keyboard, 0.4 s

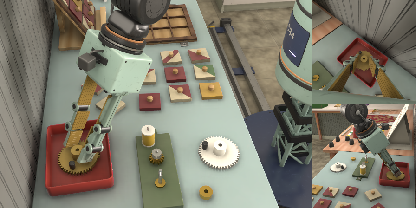R -158 628 509, -39 86 -33, -64 0 76, 44. Camera 673, 0 70 71, 100 -1 0

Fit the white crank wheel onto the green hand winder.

> d4 r45 e1
